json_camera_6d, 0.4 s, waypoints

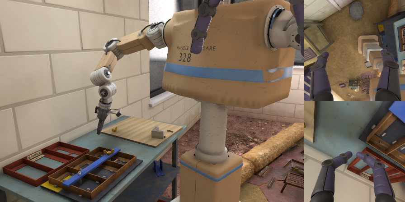R -267 153 1162, -26 86 44, -2 45 -89, 9, tips 0 -13 146, 0 12 146. L 115 -72 288, 1 97 25, -64 -18 75, 126, tips 0 75 146, 0 -74 147. Base. Camera 1391, -1 -97 -25
{"right": {"position": [-0.267, 0.153, 1.162], "rotation": [0.964, 0.245, 0.099, -0.023, 0.451, -0.892], "gripper": 0.009, "thumb": [0.000, -0.013, 0.146], "index": [0.000, 0.012, 0.146]}, "left": {"position": [0.115, -0.072, 0.288], "rotation": [-0.771, 0.166, -0.615, -0.637, -0.182, 0.749], "gripper": 0.126, "thumb": [0.000, 0.075, 0.146], "index": [0.000, -0.074, 0.147]}, "base": [0.000, 0.000, 0.000]}

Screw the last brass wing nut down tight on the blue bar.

{"right": {"position": [-0.279, 0.134, 1.238], "rotation": [0.923, -0.054, 0.382, 0.332, 0.614, -0.716], "gripper": 0.014, "thumb": [0.000, -0.015, 0.146], "index": [0.000, 0.015, 0.147]}, "left": {"position": [0.116, -0.072, 0.288], "rotation": [-0.771, 0.166, -0.615, -0.637, -0.182, 0.749], "gripper": 0.126, "thumb": [0.000, 0.075, 0.146], "index": [0.000, -0.074, 0.147]}, "base": [0.000, 0.000, 0.000]}
